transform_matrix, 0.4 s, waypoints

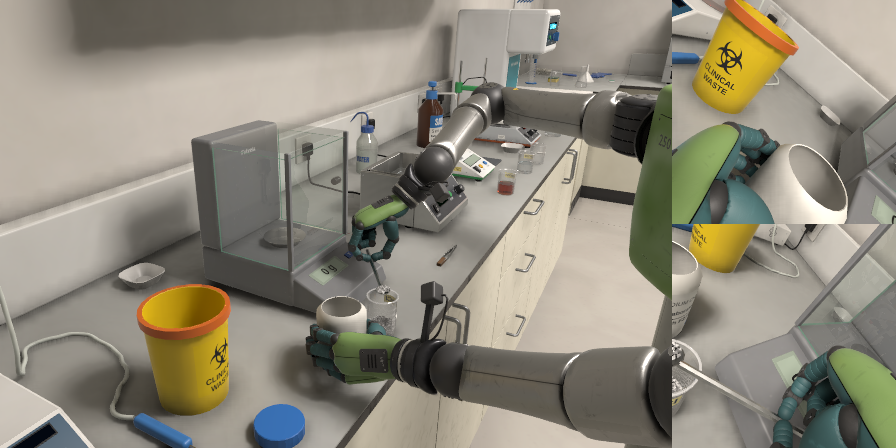R 551 -189 983, 11 9 -99, 98 15 12, 0, tips 18 37 106, 19 52 108, 7 45 63, -10 43 56, -22 42 51. L 605 11 965, 23 -93 -27, -97 -24 1, 72, tips 15 -4 124, 21 -91 125, 4 -91 125, -12 -90 122, -27 -87 109. Camera 623 745 1448, -1 -92 -38, -100 1 0
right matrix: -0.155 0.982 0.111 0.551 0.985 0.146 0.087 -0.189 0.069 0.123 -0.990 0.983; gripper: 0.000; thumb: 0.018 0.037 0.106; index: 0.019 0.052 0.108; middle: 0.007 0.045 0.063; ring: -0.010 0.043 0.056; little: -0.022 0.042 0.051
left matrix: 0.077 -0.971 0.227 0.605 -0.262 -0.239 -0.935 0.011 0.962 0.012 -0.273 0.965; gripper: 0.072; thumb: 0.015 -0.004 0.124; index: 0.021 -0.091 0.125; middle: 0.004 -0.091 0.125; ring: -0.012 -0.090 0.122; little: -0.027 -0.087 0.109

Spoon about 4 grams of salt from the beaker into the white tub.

right matrix: -0.154 0.982 0.109 0.551 0.983 0.142 0.114 -0.191 0.097 0.125 -0.987 0.986; thumb: 0.019 0.052 0.097; index: 0.022 0.037 0.098; little: -0.021 0.041 0.051
left gripper: 0.056; thumb: 0.016 -0.034 0.121; index: 0.021 -0.072 0.125; middle: 0.004 -0.081 0.124; ring: -0.012 -0.084 0.122
